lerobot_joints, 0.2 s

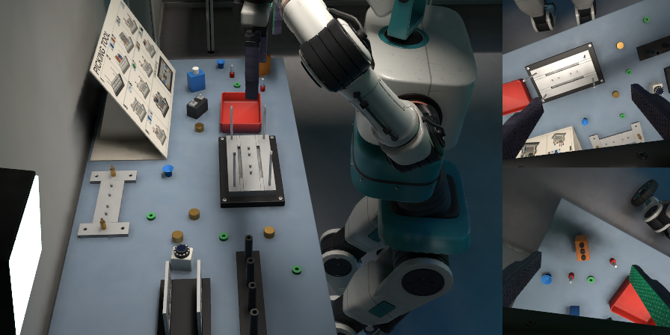R joints 95 77 -72 99 98 -112 -7, 396 -438 178, 0 5 -100, -51 86 4, 128. L joints 146 26 -108 94 140 -97 63, 358 102 334, 0 0 -100, 0 100 0, 128. Torso joints 330. Base. Camera 236 1133 981, 9 -75 -65, -99 -14 2
{"right_j1.pos": 95.5, "right_j2.pos": 77.4, "right_j3.pos": -72.0, "right_j4.pos": 99.1, "right_j5.pos": 98.0, "right_j6.pos": -111.9, "right_j7.pos": -6.9, "right_grip.pos": 100, "left_j1.pos": 146.4, "left_j2.pos": 26.1, "left_j3.pos": -107.5, "left_j4.pos": 94.2, "left_j5.pos": 139.9, "left_j6.pos": -97.3, "left_j7.pos": 63.4, "left_grip.pos": 100, "t1.pos": 329.6, "forward.pos": 0.0, "left.pos": 0.0, "turn_left.pos": 0.0}

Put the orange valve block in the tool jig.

{"right_j1.pos": 99.7, "right_j2.pos": 76.0, "right_j3.pos": -76.5, "right_j4.pos": 99.3, "right_j5.pos": 97.4, "right_j6.pos": -111.8, "right_j7.pos": -8.3, "right_grip.pos": 100, "left_j1.pos": 146.5, "left_j2.pos": 26.1, "left_j3.pos": -107.5, "left_j4.pos": 94.0, "left_j5.pos": 140.0, "left_j6.pos": -97.5, "left_j7.pos": 63.3, "left_grip.pos": 100, "t1.pos": 328.2, "forward.pos": -0.2, "left.pos": 0.0, "turn_left.pos": 0.0}
